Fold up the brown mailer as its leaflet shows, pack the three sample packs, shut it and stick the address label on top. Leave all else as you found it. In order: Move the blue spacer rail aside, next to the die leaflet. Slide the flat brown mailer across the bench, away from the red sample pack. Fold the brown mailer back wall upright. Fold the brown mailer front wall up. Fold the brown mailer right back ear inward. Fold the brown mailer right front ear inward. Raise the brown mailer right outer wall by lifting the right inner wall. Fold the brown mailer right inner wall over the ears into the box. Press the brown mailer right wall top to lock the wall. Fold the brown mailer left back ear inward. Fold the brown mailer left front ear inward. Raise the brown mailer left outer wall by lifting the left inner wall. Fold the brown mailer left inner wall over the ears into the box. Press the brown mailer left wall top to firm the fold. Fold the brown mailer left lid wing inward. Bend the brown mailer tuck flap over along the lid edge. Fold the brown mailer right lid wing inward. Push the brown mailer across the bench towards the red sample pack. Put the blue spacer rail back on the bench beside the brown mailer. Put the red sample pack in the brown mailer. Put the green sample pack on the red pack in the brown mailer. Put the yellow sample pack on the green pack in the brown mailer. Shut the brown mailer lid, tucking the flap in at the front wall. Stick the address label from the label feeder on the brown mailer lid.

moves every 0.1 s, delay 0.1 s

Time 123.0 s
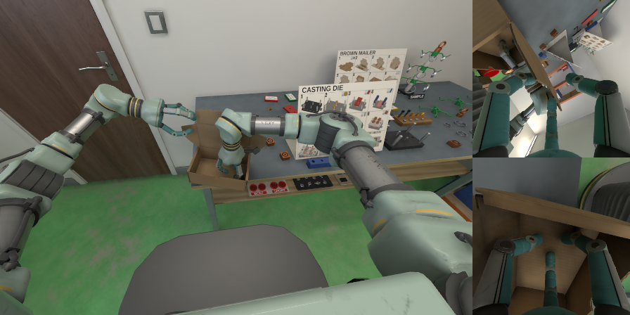C547 R497634355500600504458503409033t500476646i522515647m480509646e565568333 L461587373591538514491485598052t500535646i530482647m470485647e392574298 E492548

R502516496i511516505 L508522505511495503500
Ri510514504m499501500 L503523507500497500500m503501498
Rt500501500i509513505m499500500 L500525508492501499500m510509497
R502514497i509512504m500499499 L501522507491503498500m510509497
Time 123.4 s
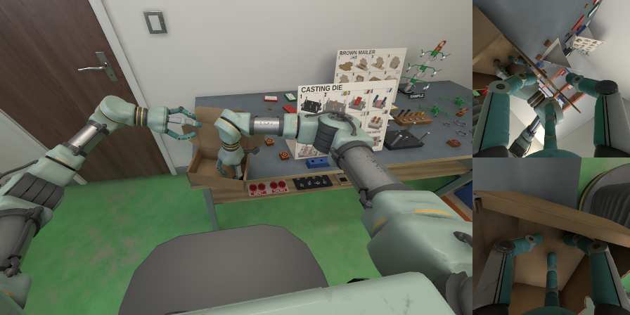C547 R496635354500600503458503409037t500475647i522518647m479514647e563568333 L462594375590538523487472595061t500535646i530482647m461475649e389580294 E492548

R502515497i509511505 L501514505494503499500
Ri508510505
Ri508509505m500499500 Lm501501500
Ri508508505 Lm501501500
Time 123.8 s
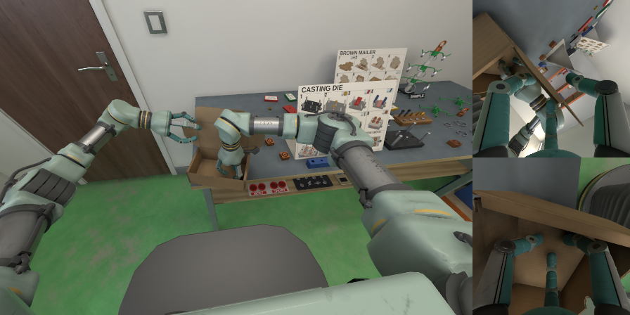C547 R497635354501600502458502409035t500476646i522518647m479513647e563568333 L463599377591538518490479597054t500535646i530482647m469482647e394581298 E492548

Ri508507505
Ri508506505
Ri508505505
Ri508504505
Ri508504505 L497495497503499501500
Ri508503505 L491489492507499502500
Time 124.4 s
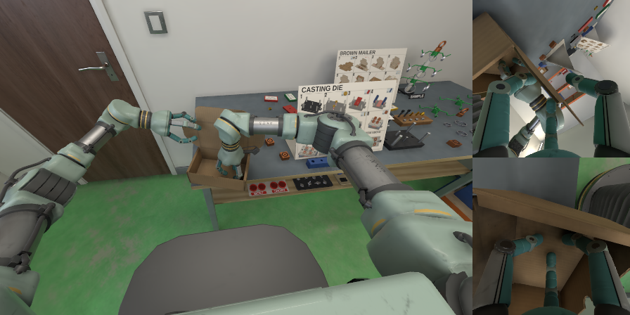C547 R496635354501600502458502409034t500476646i522516647m479512647e563568333 L462599377591538518490479597054t500535646i530482647m470482647e394581298 E492548

Ri507502505m501500500 L486485488511498503500
L484484486511498503500
Ri507501505 L484491487500498501500
L485500490485498499500
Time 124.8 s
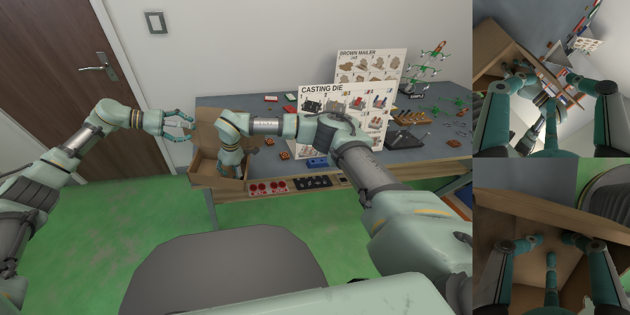C547 R496635354501600502458502409033t500476646i522515647m479512647e563568333 L458594373589539524488468594054t500535646i530482647m470482647e388580293 E492548

Ri507501505 L486508492473498497500
L487511492467498496500
Ri506501505 L487513492465499495500
Ri506500504 L487512491465499495500
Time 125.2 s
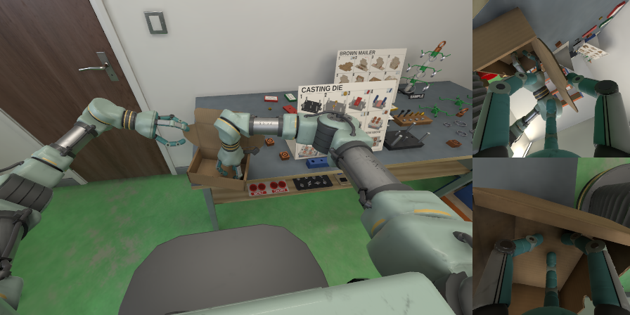C547 R496635354501600501458502409033t500476646i522514647m480512647e563568333 L453597370590542515485497599054t500535647i530482647m470482647e386578292 E492548

L487513491465498495500
Ri506499504 L487512491465498496500t500499500
L487513491465498496500
L488512490467499496500t500498500
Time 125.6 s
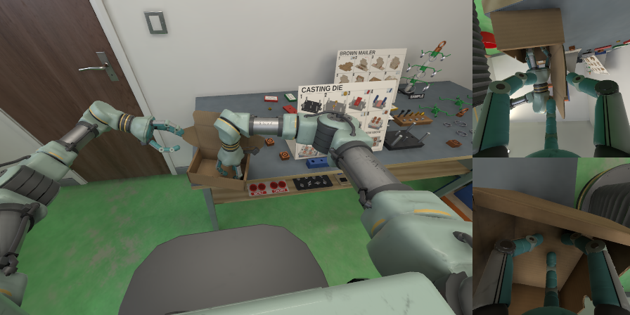C547 R496635354501600501458502409033t500476646i522514647m480512647e563568333 L448601367592539500484537591054t500536647i530482647m470482647e389576296 E492548

Ri506498504 L494509485480499497500
L500505478497499498500
L506500472515497500500t500501500
Ri505497504 L510496471526496500500t500501500
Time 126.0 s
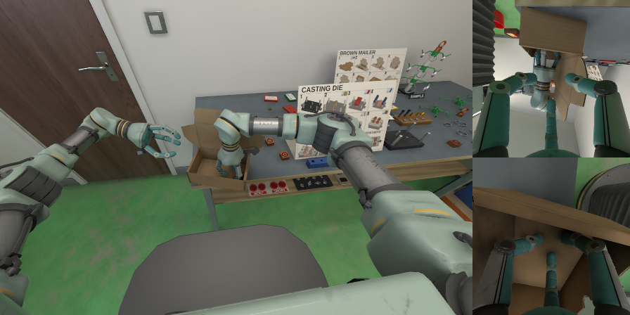C547 R496635353500600501458501409033t500476646i522514647m480512647e563568333 L446604361593535494485555582053t500534647i530482647m470482647e390576296 E492548

L516494472530493501500
Ri505497504 L523496474529490502500
L530497479522488503500
Rm499500500 L534497485514486502500
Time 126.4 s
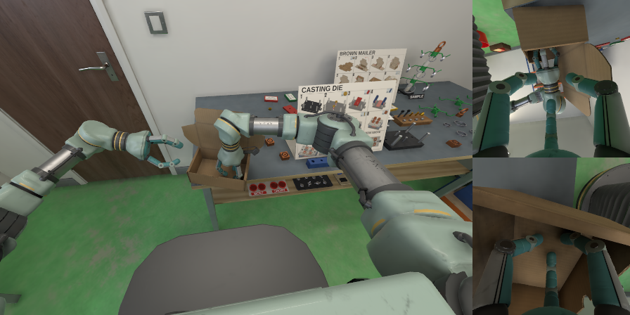C547 R496635354500600501458501409032t500476646i521513647m480512647e563568333 L451603352592536514476526594054t500535647i530482647m470482647e377583280 E492548

Ri505497503 L537496494506485500500
R503515502 L537497502501484499500
L528497505499488499500
hold
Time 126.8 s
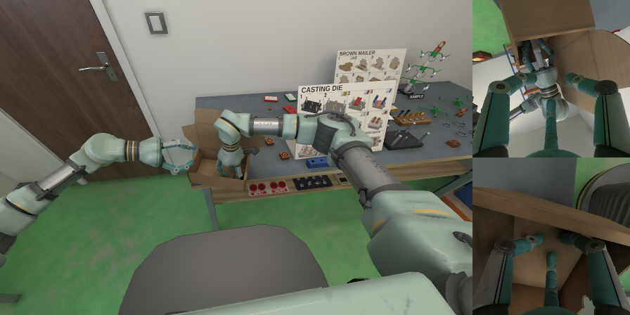C547 R496635354500600501458501409033t500476646i521513646m480512646e563568333 L463602351588536532460518590054t500535647i530482647m470482647e374587273 E492548

L493500499500502500500
Ri504496503 L473502495501511501500
L457502494500516500500
Ri504496504 L451501496499517499500
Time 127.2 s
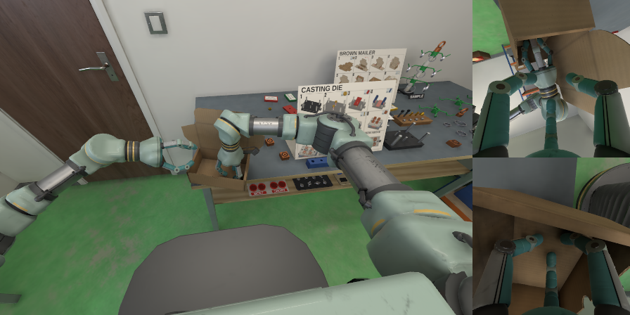C547 R496635354500600501458501409033t500476646i522513646m480512646e563568333 L459603350589536529463518591054t500535647i530482647m470482647e374586272 E492548

L462498498498512499500
Ri504496504m499500501
hold
L500500500500501500500
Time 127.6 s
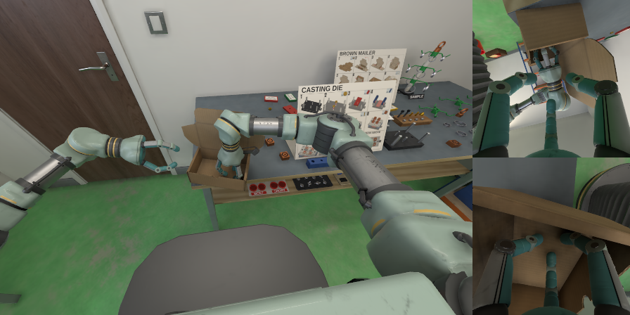C547 R496635354500600501458501409032t500476646i522513646m480512646e563568333 L448602349592535517475520595054t500535647i530482647m470482647e373584272 E492548

Ri503495504
hold
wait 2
R503515502500500499500
R503515502499500499500i504495503m499501500
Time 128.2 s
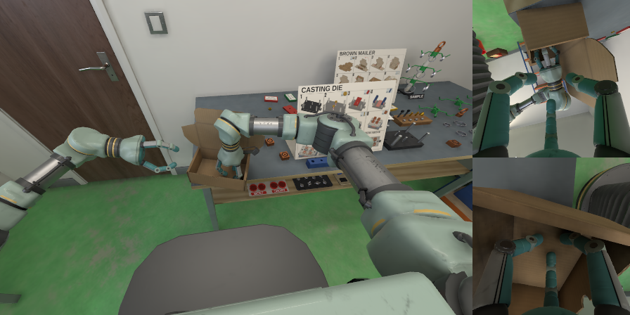C547 R496635354500600501458501409032t500476646i521512647m479512647e563568333 L448603349592535516476519595054t500535647i530482647m470482647e373584273 E492548

hold
R503514502
R503514502502499500500i503495502m498501501
hold
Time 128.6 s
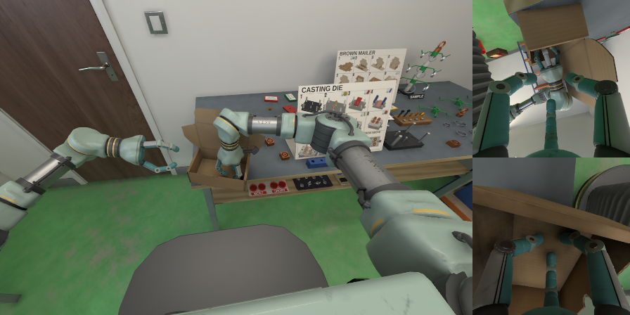C547 R496635353502600498458499409032t500476646i521512647m480512646e562568333 L448603349592535516476519595054t500535647i530482647m470482647e373584272 E492548

hold
Ri503495502
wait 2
R504514501501500500500t500499501m497502502
R504515500500500499500i502495502
R504515499499500498500
Ri502495501
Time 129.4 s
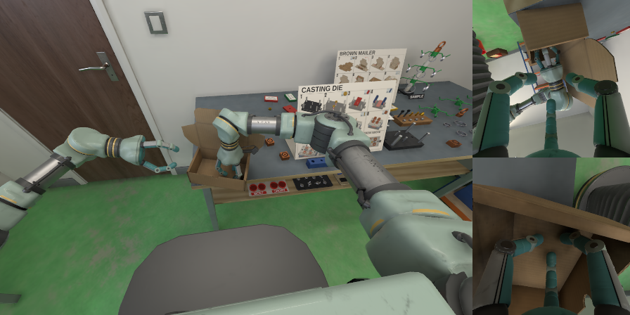C547 R496635354502600498458499409032t500477646i522513647m480512646e562568333 L448603349592535516476519595054t500535647i530482647m470482647e373584272 E492548

hold
hold
R504514499i501495500
Rm496502502
Rt500498500
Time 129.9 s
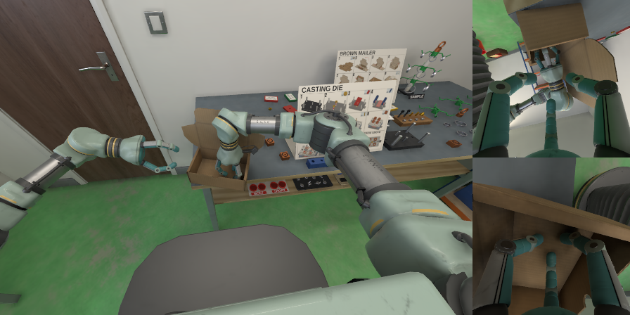C547 R496635353503600498458500409032t500477646i522512647m480512646e561567333 L448603349592535516476519595054t500535647i530482647m470482647e373584272 E492548

Rt500498501i501494500
R504514499m496502503
R504514499
Rt500498501 L500499502
Ri500496500 L493503515505503501500
Rm495502503 L484507533512508502500
Ri500499500 L479510545516511502500
